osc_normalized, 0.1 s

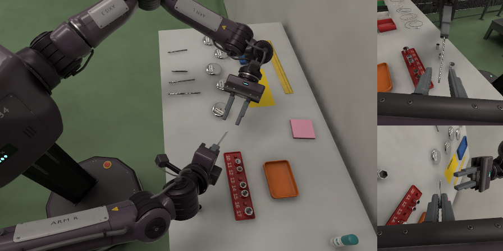R 526 302 1018, -10 84 -53, -6 53 85, 5. L 512 425 1006, 14 -87 -48, -99 -16 0, 30. Camera 632 39 1623, -30 41 -86, 82 57 -1

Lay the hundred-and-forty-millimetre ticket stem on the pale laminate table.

[0.002, -0.001, -0.001, 0.000, 0.000, 0.000, 1.00, 0.004, -0.018, -0.023, -0.004, -0.001, -0.014, 0.45]
